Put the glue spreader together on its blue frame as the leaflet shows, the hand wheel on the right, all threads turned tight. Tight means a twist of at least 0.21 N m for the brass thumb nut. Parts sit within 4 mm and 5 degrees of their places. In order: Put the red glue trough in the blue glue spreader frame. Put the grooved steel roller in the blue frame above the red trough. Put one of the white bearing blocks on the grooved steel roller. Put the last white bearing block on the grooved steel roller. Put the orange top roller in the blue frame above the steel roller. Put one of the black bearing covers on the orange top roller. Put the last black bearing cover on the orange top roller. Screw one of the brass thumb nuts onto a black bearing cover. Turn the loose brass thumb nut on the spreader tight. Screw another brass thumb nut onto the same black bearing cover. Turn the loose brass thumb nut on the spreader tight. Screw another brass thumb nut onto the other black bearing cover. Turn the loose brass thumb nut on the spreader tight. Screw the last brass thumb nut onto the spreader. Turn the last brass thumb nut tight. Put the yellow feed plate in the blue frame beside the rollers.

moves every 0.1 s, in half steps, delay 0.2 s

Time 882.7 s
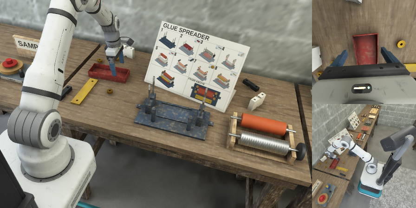C542 R459692520512599498477500403104e435576450

R471524492
R475530493
R490528498
R500522500
R500514500
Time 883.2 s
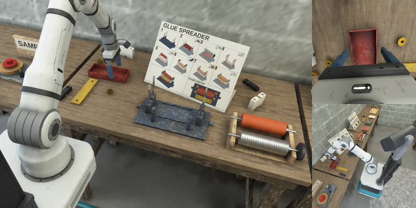C542 R455696519512599497478499402104e434577451

R500506500
hold
hold
R500498500500500500464
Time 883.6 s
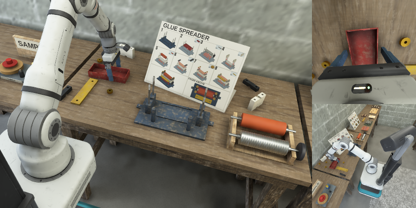C542 R455699519512599497478499402104e434579452

hold
hold
hold
hold
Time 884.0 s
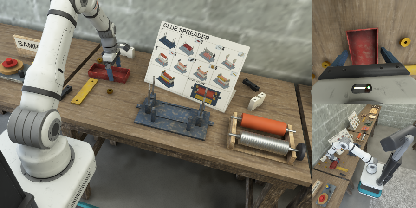C542 R455699519512599497478499402097e434579452

hold
hold
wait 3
R500486498
R500470498
